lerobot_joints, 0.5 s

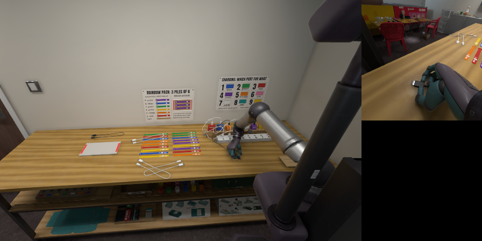R joints -19 77 -18 61 -141 -90 58, 474 131 -4, -42 -27 -86, -55 83 0, 4, tips 18 32 105, 20 60 107, 6 43 72, -10 40 64, -21 39 57. Torso joints 720. Base. Camera -392 493 823, 85 3 -52, 3 -100 0
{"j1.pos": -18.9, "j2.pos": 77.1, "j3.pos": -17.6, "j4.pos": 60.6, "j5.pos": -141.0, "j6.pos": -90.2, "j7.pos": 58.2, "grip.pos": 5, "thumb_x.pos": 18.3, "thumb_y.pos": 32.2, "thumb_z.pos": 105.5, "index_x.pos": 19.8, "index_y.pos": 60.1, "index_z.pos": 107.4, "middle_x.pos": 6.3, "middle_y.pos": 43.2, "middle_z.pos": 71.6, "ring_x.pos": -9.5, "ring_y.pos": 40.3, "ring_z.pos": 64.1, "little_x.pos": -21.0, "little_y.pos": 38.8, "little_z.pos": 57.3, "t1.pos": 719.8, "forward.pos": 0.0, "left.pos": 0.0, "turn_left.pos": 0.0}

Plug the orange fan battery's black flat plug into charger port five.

{"j1.pos": -18.0, "j2.pos": 71.3, "j3.pos": -17.7, "j4.pos": 66.6, "j5.pos": -140.1, "j6.pos": -86.5, "j7.pos": 53.9, "grip.pos": 0, "thumb_x.pos": 18.9, "thumb_y.pos": 45.8, "thumb_z.pos": 99.3, "index_x.pos": 20.6, "index_y.pos": 45.9, "index_z.pos": 99.7, "middle_x.pos": 6.4, "middle_y.pos": 43.3, "middle_z.pos": 65.9, "ring_x.pos": -9.5, "ring_y.pos": 40.3, "ring_z.pos": 59.9, "little_x.pos": -20.7, "little_y.pos": 39.4, "little_z.pos": 53.8, "t1.pos": 720.0, "forward.pos": 0.1, "left.pos": 0.0, "turn_left.pos": 0.0}
